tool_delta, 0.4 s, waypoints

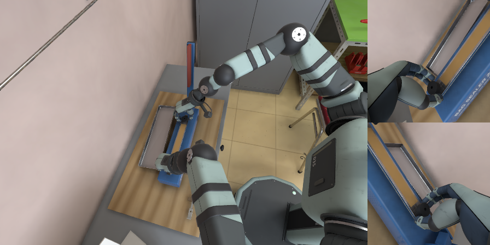R -52 627 432, -1 100 -1, -100 -1 5, 28, tips 12 19 105, 20 60 105, 5 60 105, -9 33 55. L -108 626 220, 0 100 0, 92 0 -39, 30, tips 13 -18 104, 20 -60 105, 5 -60 105, -8 -34 56. Base. Camera 734, -7 83 55, 100 9 0

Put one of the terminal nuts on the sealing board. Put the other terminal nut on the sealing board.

R500500500500500498478t500503499i500496500m500493500r500500500 L499499499500500498488t500493500i500508500m500507500r500500500 B500500500
